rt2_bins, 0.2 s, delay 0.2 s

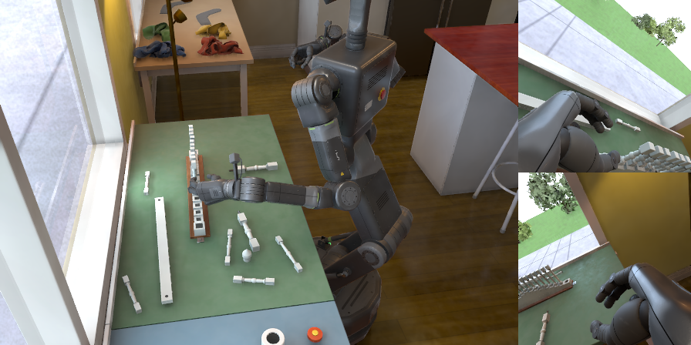R 370 -294 1077, -22 84 -50, 97 25 0, 24, tips 15 27 124, 24 66 125, 6 66 125, -10 40 66, -22 39 59. L 236 487 995, 78 -52 -33, -51 -85 14, 32, tips 15 -23 124, 24 -70 126, 7 -71 125, -10 -40 66, -21 -39 59. Base. Camera -608 1332 1893, 48 -65 -59, -81 -59 0

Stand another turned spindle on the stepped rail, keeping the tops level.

0 128 128 128 128 128 128 190 128 128 128 128 128 128 128 128 128 128 128 128 128 128 128 107 140 124 130 153 144 170 128 128 128 128 128 128 128 128 128 128 128 128 128 128 128 128 128 128
